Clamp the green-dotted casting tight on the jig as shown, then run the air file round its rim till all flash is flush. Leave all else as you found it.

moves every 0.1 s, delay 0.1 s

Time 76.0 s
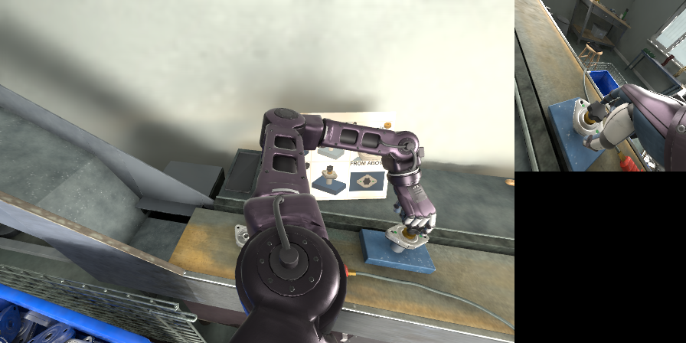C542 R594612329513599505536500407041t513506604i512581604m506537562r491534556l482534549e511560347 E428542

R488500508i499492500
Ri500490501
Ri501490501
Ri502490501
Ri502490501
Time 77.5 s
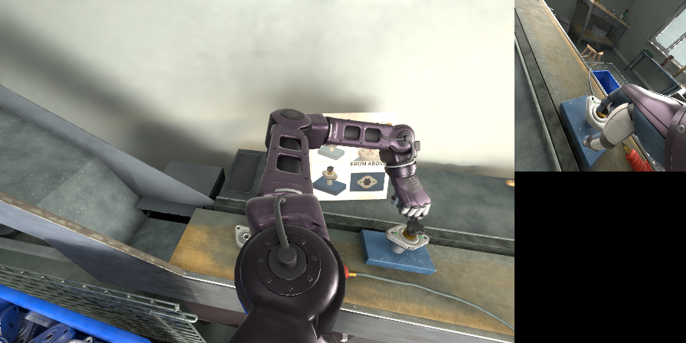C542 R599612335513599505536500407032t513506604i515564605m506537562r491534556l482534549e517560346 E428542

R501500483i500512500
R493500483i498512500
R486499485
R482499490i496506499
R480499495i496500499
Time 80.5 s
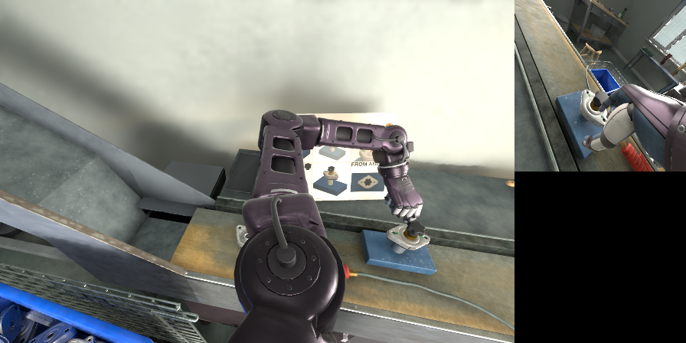C542 R594613336513599504535500406032t513506604i512563605m506537562r491534556l482534549e512561346 E428542

R500499498i502504501
Ri502507501
R503499499i501509500
R509500499i501510500
R515500497i500512500
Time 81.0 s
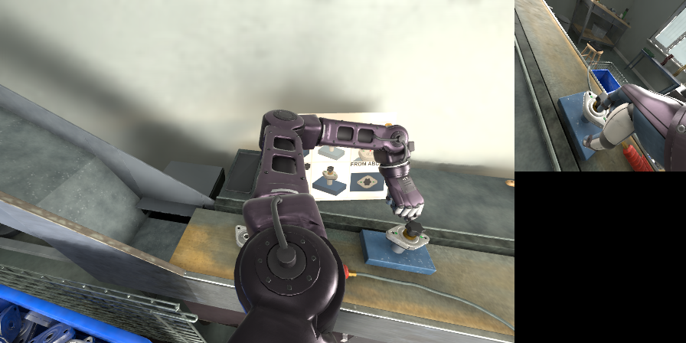C542 R596613336513599505536500407032t513506604i514564605m506537562r491534556l482534549e514561346 E428542

R516500492i500513500
R512500487i499514499
R505500483i499513498
R497499482i499511498
R489499484i498507499
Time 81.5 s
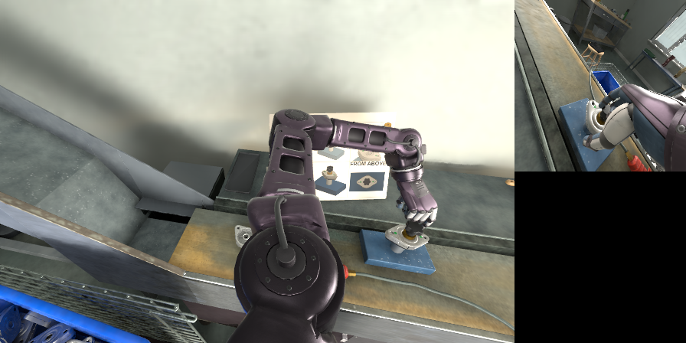C542 R600613330513599505536500407039t513506604i515578605m506537562r491534556l482534549e517560346 E428542

R484499488
R481500493i498499500
R482500499i498496500
R484500504i498493500
R487499510i498491501
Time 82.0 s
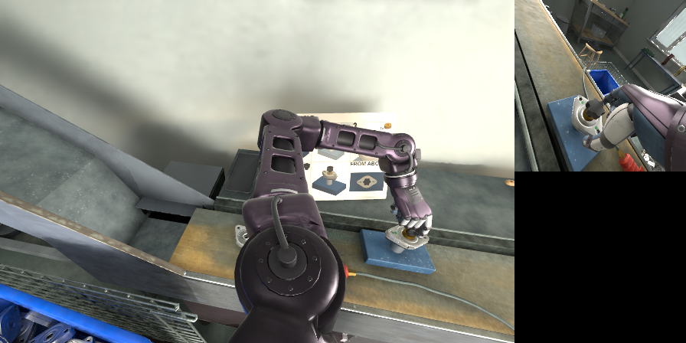C542 R593613329513599505536500407041t513506604i511581604m506537562r491534556l482534549e510561347 E428542

R494499513i500490501
R501500515i501490501
R508500515i503489502
R515500513i503489502
R522500508i504491501
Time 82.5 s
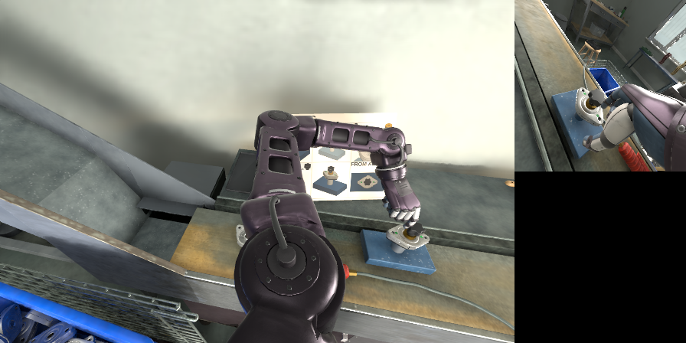C542 R594613335513599505535500406034t513506604i511568605m506537562r491534556l482534549e513561347 E428542

R522501500
R518499492i502504500
R512499487i501508500
R505499484i500510500
R497500484i499510500
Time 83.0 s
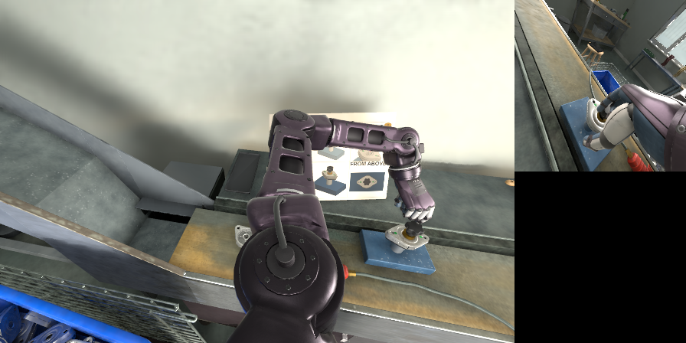C542 R600613332513599505536500407032t513506604i516565605m506537562r491534556l482534549e518560346 E428542

R490499483i499512500
R487499485i498512500
R488499489i496511499
R492499491i493507499
R498499488i494500499
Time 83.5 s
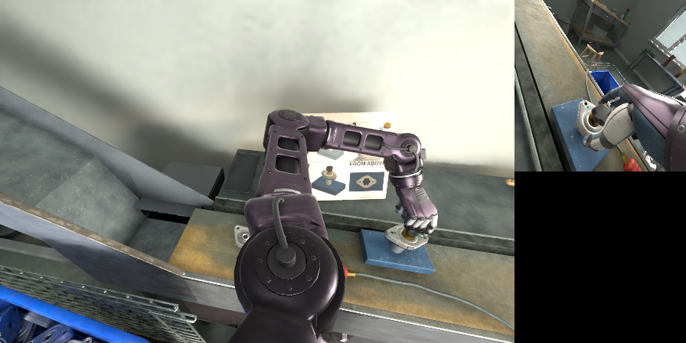C542 R598613328513599505536500407040t513506604i513579605m506537562r491534556l482534549e515561346 E428542

R504500485i497497500
Ri500494500
R501500495
Ri501496500
hold
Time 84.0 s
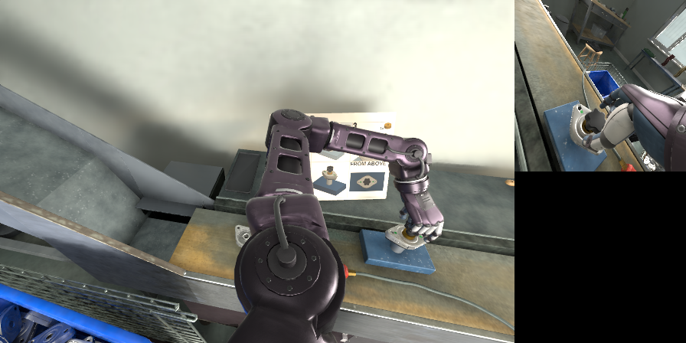C542 R599613324513599505536500407037t513506604i512573605m506537562r491534556l482534549e516560346 E428542

hold
R501500499497500507500t500502500i500495500l501499501
R502500499495497513500t500504500
R502500499495480511500t500501500i500499500
R500499499498461504500t500508500i500492500r500500499l500500499
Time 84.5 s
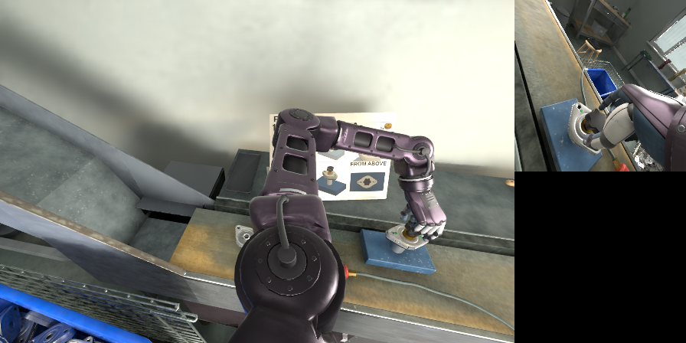C542 R599614324500600501544500410032t513509604i513569605m506537562r491534556l482533550e520560346 E428542

R497498499500451500500t500501500i500499500r500500499l500501500
R497498499500451499500t500501500r501500500l500501500
R499499499499454499500r500500501l500500501
R500500499499455500500
R500499498500461500500
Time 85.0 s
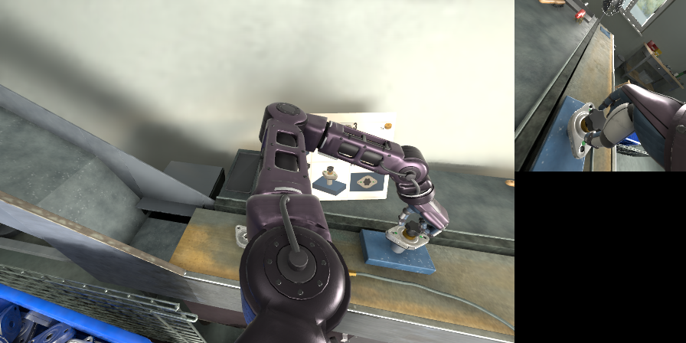C542 R599614324500600500595500469029t513510604i513568605m506537562r492534556l482533550e513556346 E428542

R499499498500476499500
R499499499
hold
hold
Rt500504500i500496500
Rt500513500i500488500
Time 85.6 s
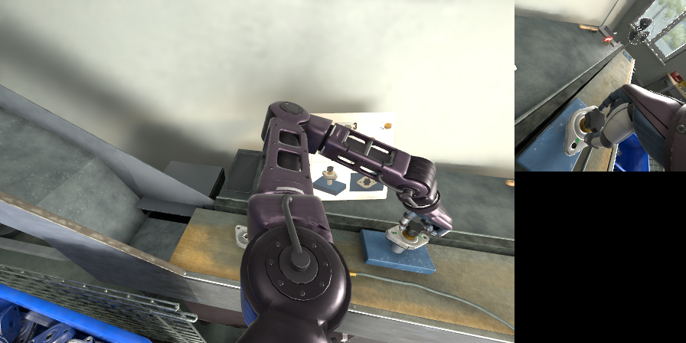C542 R599613324501600500599499490029t513510604i513568605m506537562r492534556l482533550e514556346 E428542

hold
Rt500502500i500498500r500500499
Rt501512497i502488497m500500499r500500498l500500498
Rt503524492i504476492m500500497r500500497
R499499500500501500500t503532487i505469487l501500498
R499499500500513500500t503531488m500500497r500500498l501501498
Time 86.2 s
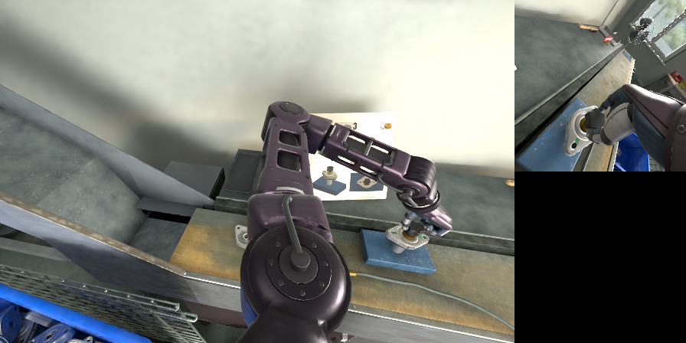C542 R599613324500600500599500489018t513518604i513560605m506537559r492534553l482533549e514556346 E428542

R499499500500529501500t504533487i505468486m500500497r500500498
R499499500500541500500i505468487r500500498l501500498
R499499499500546500500m500500497r500500498l500500498
R499499498500548499500t511533488r500500498
R498499497500552500500
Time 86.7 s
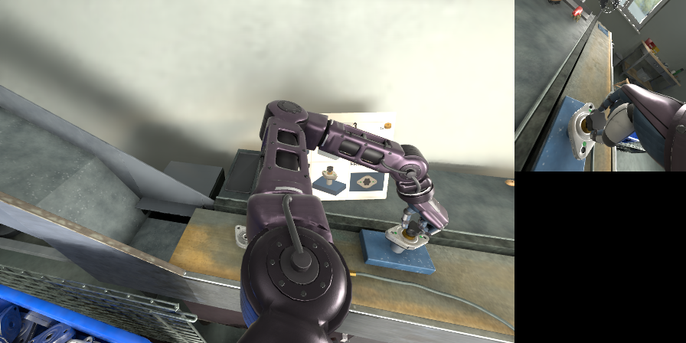C542 R599614324500600500574500433017t505519603i514560605m506537555r492534551l482534546e515557346 E428542

R498499498500554500500t515533487m500500498r500500498l500500498
R498498498500541500500
R497498498500521500500t519533487m500501498r500501498
Rt522533487l500501499
Rt523534487
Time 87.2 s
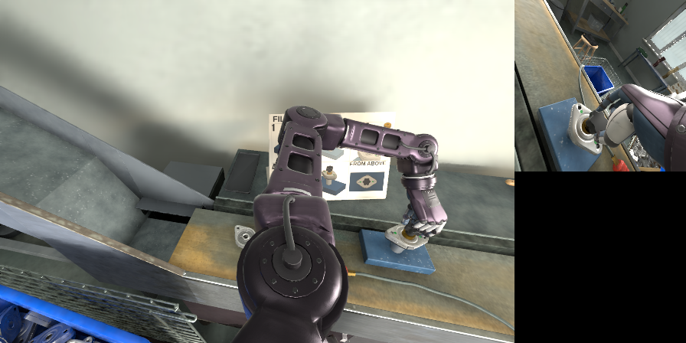C542 R599614324501600500531499405016t500519603i516559605m506538553r492534548l482534544e523558345 E428542

Rt524534486r500501499l500501499
Rt514522495i500479493
Rt502504500i499497500r500500501l500499500
R497498499500502500500t499499500i500502500r500499501
Rt500497499i500504500
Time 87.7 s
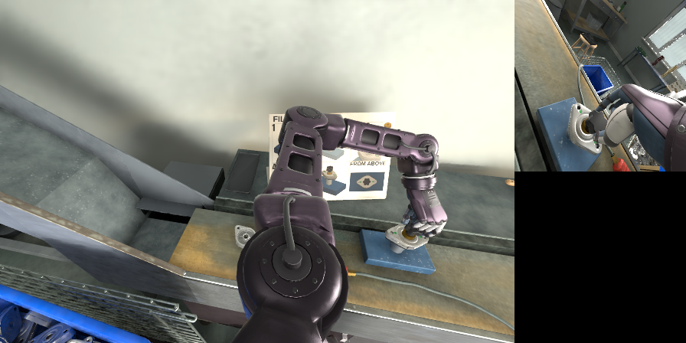C542 R599613324500600500531500405018t501518603i516560606m506538553r492535548l482534543e523558345 E428542

Rt502490500i500507500m500499502r500500501l500500501
Rt507490501i498509500m500499505r500500502l500500503
Rt509494502i497509500r500501504
Rt508499501i497502500m500500505r500500504l501499505
R499500499501491500500t505502501i498498500m500500505l501499503
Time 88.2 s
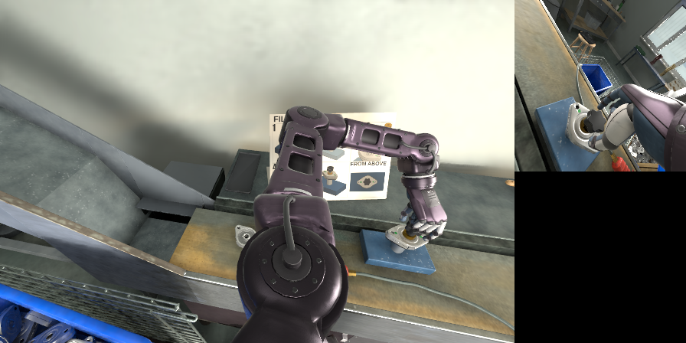C542 R599613324500600499529499404033t508508604i514571606m506537557r492535551l481534546e524558345 E428542

R499500499501470500500t503502500
R498500500501453500500t502501500r500500502l500500502e473493505
R498499500500449500500
R498499499500452499500
R499499498500454499500r500500501
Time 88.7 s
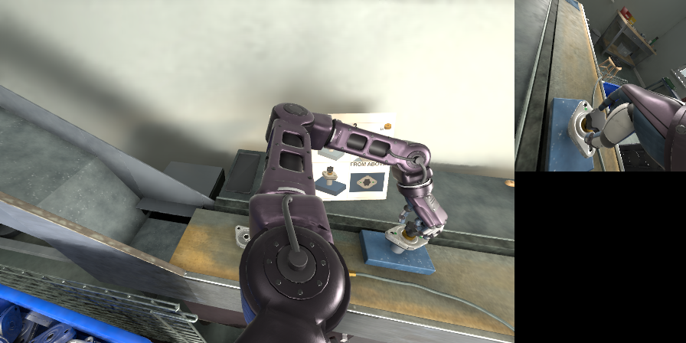C542 R599614324499600501578501437030t512510604i513568606m506537562r492534555l482533550e515556346 E428542

R499499498500456499500
R499499498499456499500
R499499499500452499500
R500498500500448499500m500500501
R501498500500460499500
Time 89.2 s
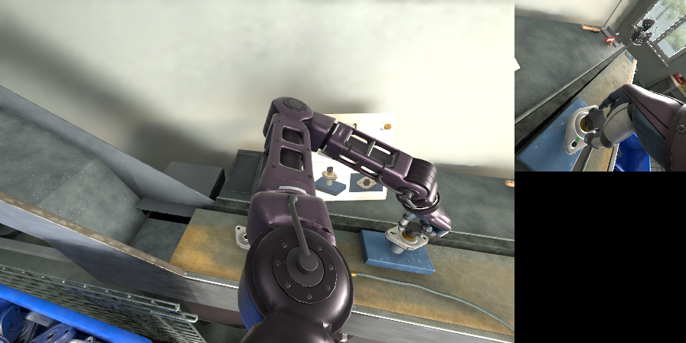C542 R599614324500600500598500519030t512510604i513568606m506537562r492534555l482533550e519555346 E428542

R500499499500480499500
hold
hold
hold
hold
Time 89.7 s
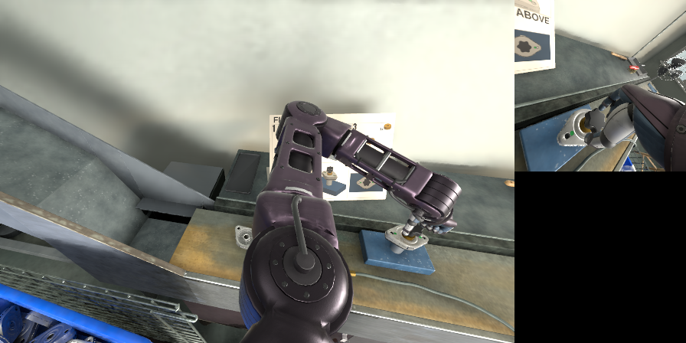C542 R599614324501600500593499536030t512510604i513568606m506537563r492534555l482533550e522556345 E428542

Rt500503500i500497500
R499499500t500512500i500488500
hold
Rt500508500i500494500
Rt501509498i501490497m500500499r500500499l500500499
Rt502522493i503477492m500500497r500500497l501500498
R499500499500501500500t504532488i506467486
R499499499500517500500t504532488i506469487m500500497l501500498
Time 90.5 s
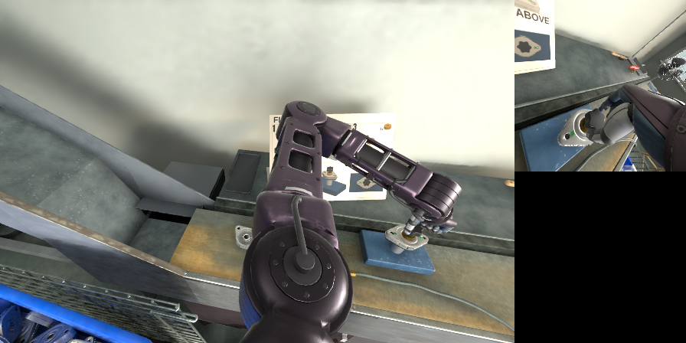C542 R599614324500600500593500535019t512517604i512560605m506537561r492534553l482533549e522556345 E428542

R498500499500537501500t504534487i506467486m500500497r500500498l500500498
R498500499500548500500r500500498
R498499498500547500500t510533487m500500497r500500498l500500498
R498499497500545500500
R498499497499545500500t519532488m500500497r500500498l501501498
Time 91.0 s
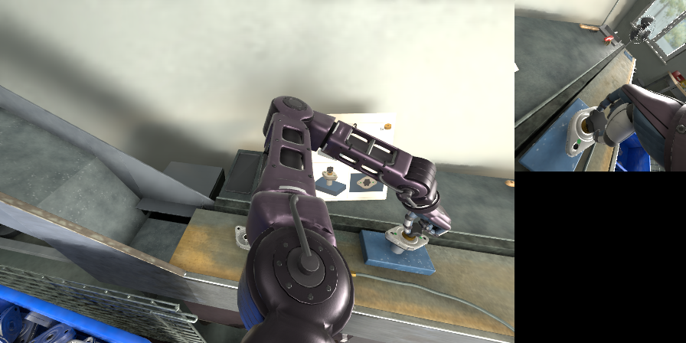C542 R599614324499600501595501468014t498521602i517558605m506537556r492534550l482533546e514553346 E428542

R497499496499545500500t524532488
R496498495499537500500t528532488m500500498r499500498l500500498
R496498495499522500500t530531488i500471487m500501498r499501498l500500498
Rt530529489i499472487
Rt530528490i499473488l500501499
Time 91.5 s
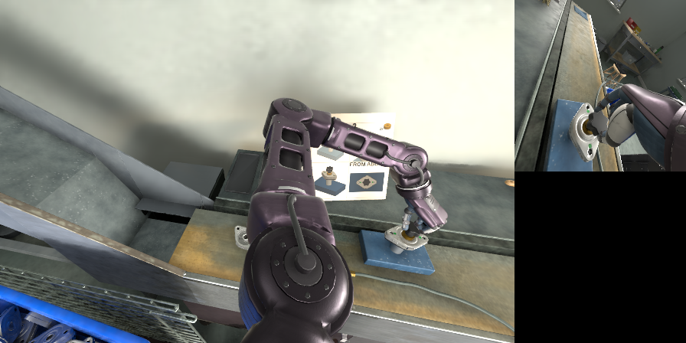C542 R599614324502600500571499430013t495522601i518557605m506538553r491535548l482534544e515555346 E428542

Rt529527491i499474489r500501499
Rt519522495i498479492
Rt509507500i499493498
Rt500499500i501501500r500499500l500499500
Rt500497500i500503500
Rt500494500i499504500
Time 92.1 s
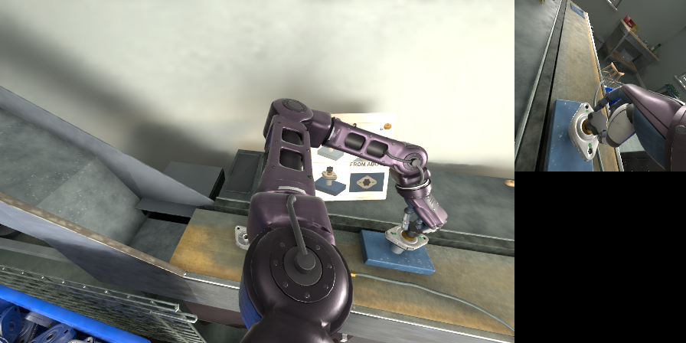C542 R599614324501600500570499429017t495520601i520561606m506538553r492535547l482534543e515555346 E428542

Rt508486501i498511500m500499504r500500502l501499502
Rt513490503i496512500m500498506r500499505l501499504
Rt513494503i494509500m500499507
R499498499t510500502i496499500m499500505
R499492499500499500500i497496500m499500504r500500502l500501503
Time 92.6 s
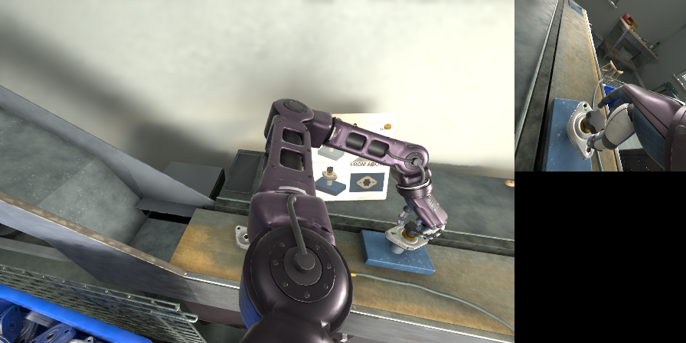C542 R599614324501600500570500428032t509509604i514572606m506536560r492533552l482532547e516555346 E428542

R499485499500498500500t503501500r500500502
R499479500500497500500t502500500
R499476500500495500500r500500502l500500501
R498473499500492500500t501500500
R497469501501490500500
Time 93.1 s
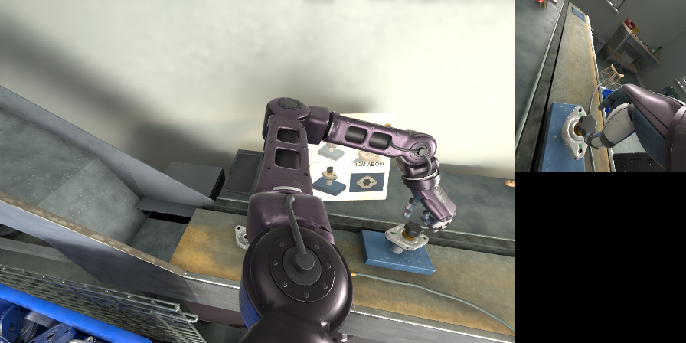C542 R599604324501600500575500433030t512510605i513569606m505536562r492533555l482533549e513554346 E428542

R488468515506492496500r500500501l500500501
R478468530512496492500
R471468538515498490500
R470468538516498489500
R469468536516497490500
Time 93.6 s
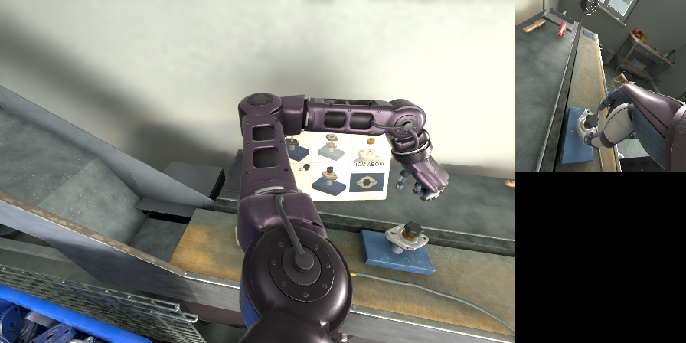C542 R588587340514597521580501441030t512511605i513569606m505536562r492533555l482533550e498552346 E428542

R467468535516497490500
R465468534517496491500
R465469532517495491500
R463469530517494491500
R462469528516494491500
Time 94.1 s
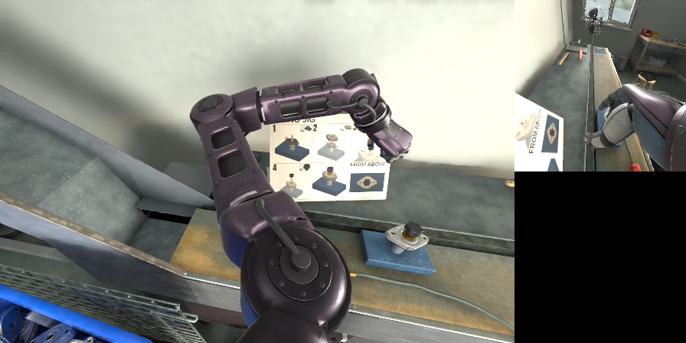C542 R571571357525583549585505448030t512511605i513569606m505536562r492533555l482533550e477552339 E428542

R460470526516493491500
R459471524516492492500
R458471522517492492500
R458471520517492493500
R456471518516491493500
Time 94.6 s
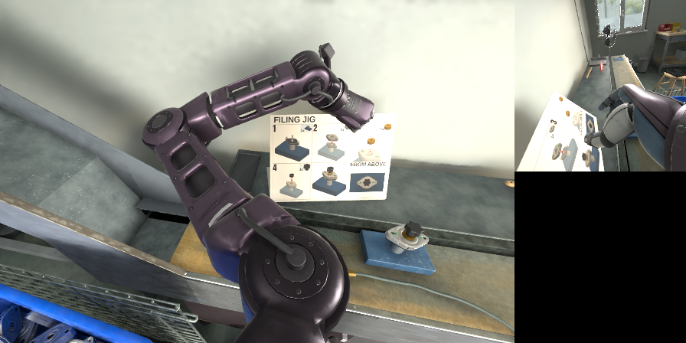C542 R553557368528565571591506460030t512511605i513569606m505536562r492533555l482533550e459555328 E428542

R454472516516490493500
R454473514516490493500e474517474
R453474512516490494500e478519475
R452473509516490494500e480517474
R452474506516489495500
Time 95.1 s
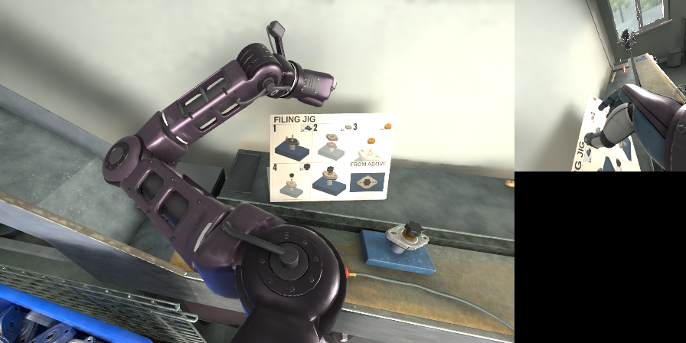C542 R529543376520540590597504477030t512511605i513569606m505536562r492533555l482533550e447562315 E428542

R451474504516489495500
R450475502517489495500e489525477
R450476499516489496500e498536486
R451477497516488496500e508543495
R453478495515488497500e514542501
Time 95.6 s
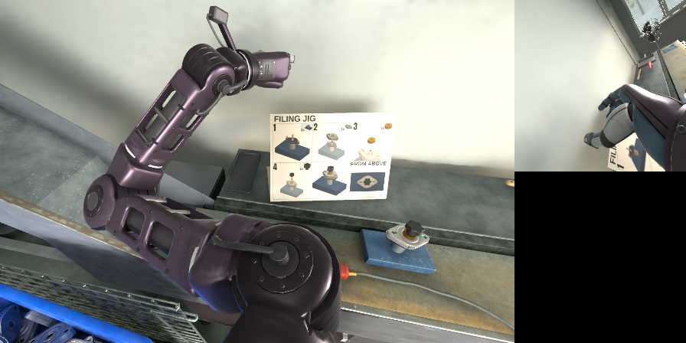C542 R502528376502510599600500498030t512511605i513568606m505536562r492533555l482533550e443575306 E428542

R454479493515489497500e518540505
R460482492513490498500e519533508
R465485492511491498500e518525509
R471487492510492498500e511516503
R475489492508493498500e504510498
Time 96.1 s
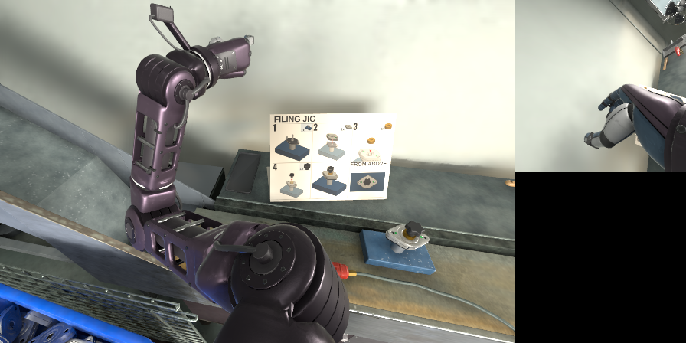C542 R484521373488492599599496512030t512511605i513568606m505536562r492533555l482533550e451590308 E428542

R484492493505495499500
hold
hold
hold
hold
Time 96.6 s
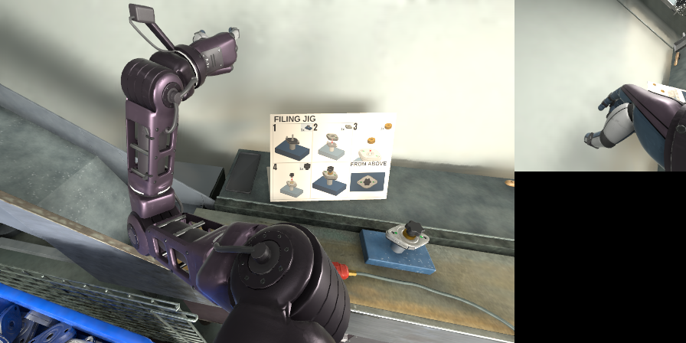C542 R480519372483488598599494516030t512511605i513568606m505536562r492533555l482533550e451590307 E428542

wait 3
R501499499
hold
R501499498
hold
hold
B500500499
B500500495
B500500489
B499500483
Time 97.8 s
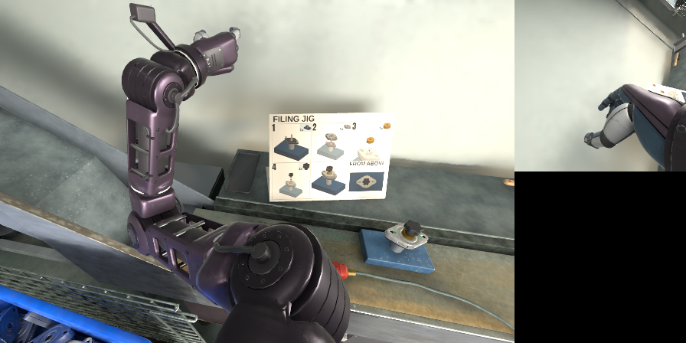C542 R480519371484488598599494516030t512511605i513568606m505536562r492533555l482533550e451590307 E428542

B499501478
B499501473
B499501467
B498500461
B498501456
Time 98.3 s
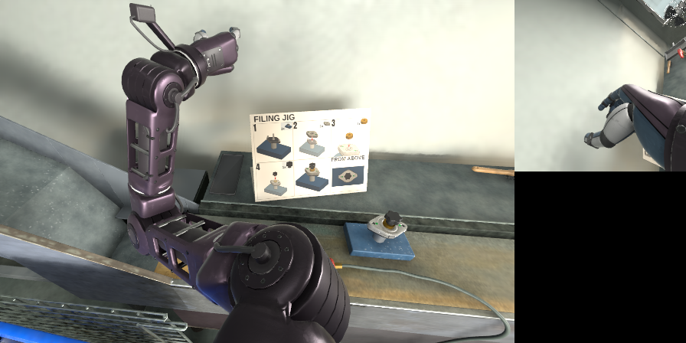C542 R480519371483488598599494516030t512511605i513568606m505536562r492533555l482533550e451590307 E428542

B498501451
B498501446
B498501442
B498501437
B498501433
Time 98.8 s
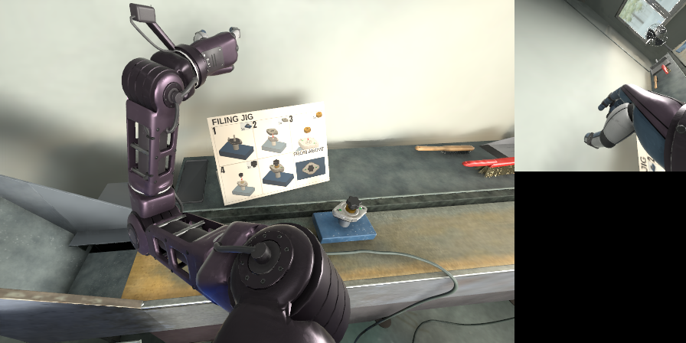C542 R480519371483488598599494516030t512511605i513568606m505536562r492533555l482533550e449590306 E428542

B498501429
B497502426
B497502423
B497502421
B497501418
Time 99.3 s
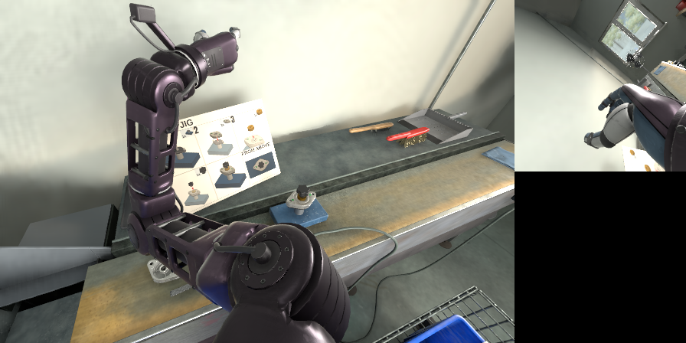C542 R480519371483488598599494516030t512511605i513568606m505536562r492533555l482533550e448590305 E428542

B497501416
B497502414
B497502412
B497502412
B497502411
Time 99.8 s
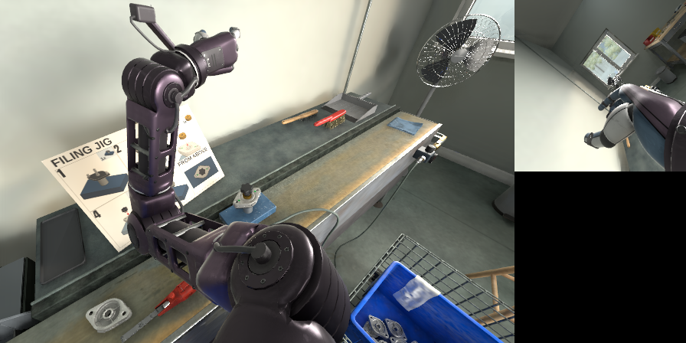C542 R480519371483488598599494516030t512511605i513568606m505536562r492533555l482533550e448590305 E428542

B497502410
B497501409
B497501411
B496502411
B496502412
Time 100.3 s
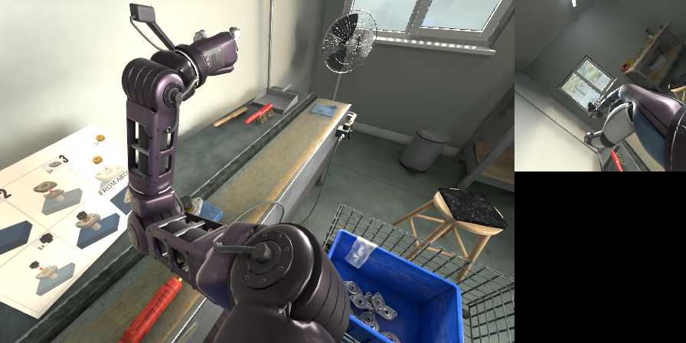C542 R480519371483488598599494516030t512511605i513568606m505536562r492533555l482533550e451590307 E428542

B497502416
B497502416
B497501419
B497501420
B498502424
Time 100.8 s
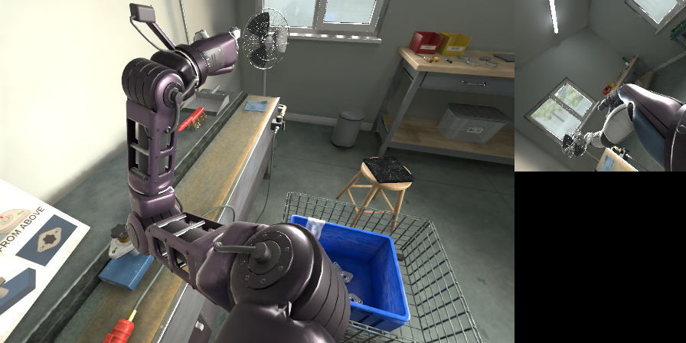C542 R480519371483488598599494516030t512511605i513568606m505536562r492533555l482533550e451590307 E428542

B498502428
B498501432
B497501435
R501500500 B497501439
B498501443
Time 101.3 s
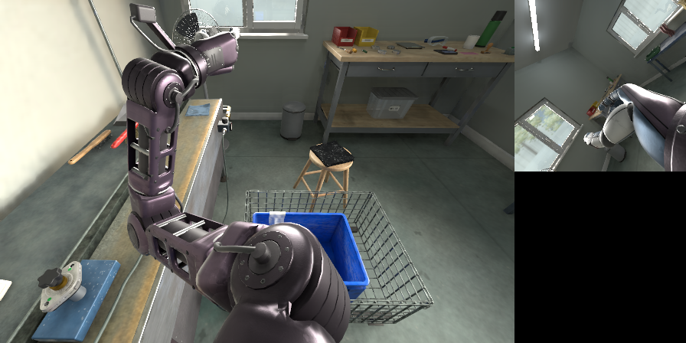C542 R480519372483488598599494516030t512511605i513568606m505536562r492533555l482533550e449590306 E428542

B499501448
B499501454
B498501458
B498501463
B499500469
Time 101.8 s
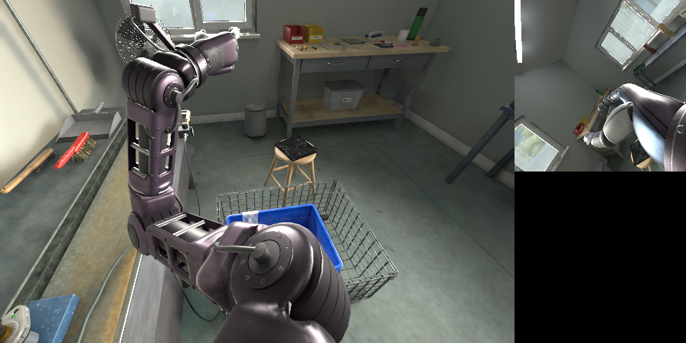C542 R480519372483488598599494516030t512511605i513568606m505536562r492533555l482533550e451590307 E428542

B499500474
B499500480
B499501486
B500500491
hold
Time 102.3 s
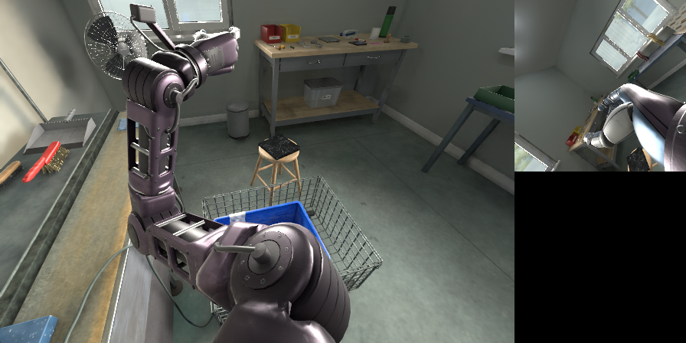C542 R480519372483488598599494516030t512511605i513568606m505536562r492533555l482533550e451590307 E428542

hold
hold
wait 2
Rt500499500i500501500m500500502
Rt500494501i501507501m500501513r500499507l501499502
Rt500486500i503512500m499516532r499501524l501498516
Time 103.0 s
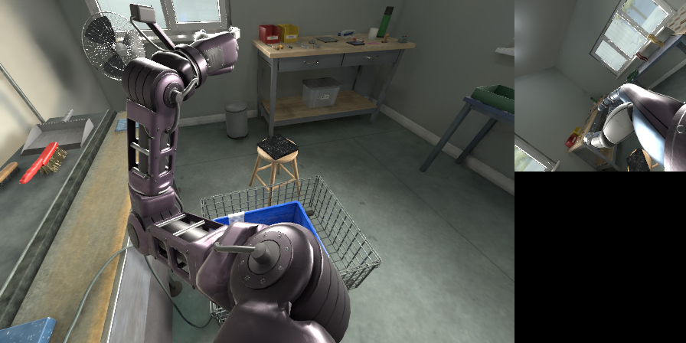C542 R480519372483488598599494516030t512510605i513569606m505536563r492533556l482533550e451590307 E428542

Rt500482499i504517499m498542540r498525544l498513535
Rt500485498m499550529r498549539l494543537
Ri502509498m500533511r499549522l492552521
Ri501503499m500518500r500531504l495540502
Rm500508499r500514499l500516495
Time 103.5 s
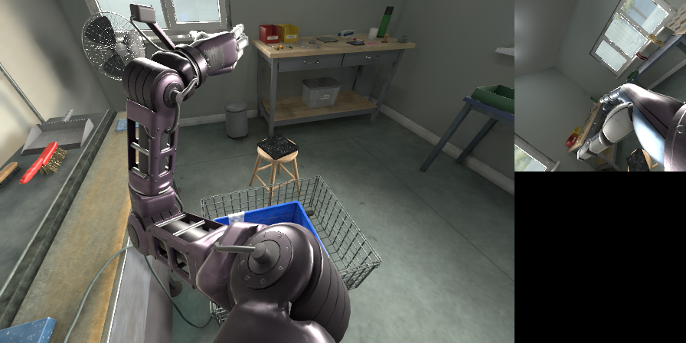C542 R480519372483488598599494516081t512490603i517588604m503584605r490581603l475580590e451590307 E428542

Rr500509499l501508496
E509500
E528501
Rl500501499 E557502
E589503
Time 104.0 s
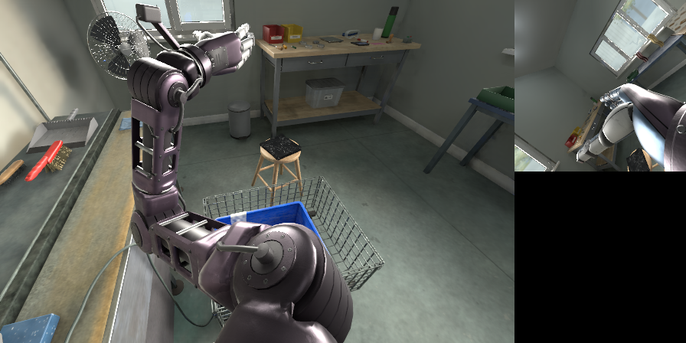C542 R493519373493488599600494507081t512490603i518589604m503590605r490590602l476587586e458590312 E433542

E617504
E641505
E657505
E665505
E665505
